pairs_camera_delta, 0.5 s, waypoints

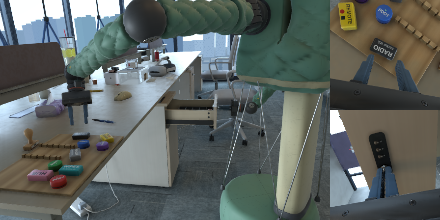R 398 -17 1805, -98 -1 21, 5 95 29, 4. L -346 46 1014, 14 97 -20, -98 11 -18, 44. Base. Camera 1140, -5 -95 -29

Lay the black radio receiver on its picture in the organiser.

R: position x=+0 y=+0 z=+0 rotation rx=+0.0 ry=+0.1 rz=+0.1 grip=-4 | L: position x=-6 y=+5 z=-15 rotation rx=-1.9 ry=-32.5 rz=-10.2 | base forward=+0 left=+0 turn_left=+0.0
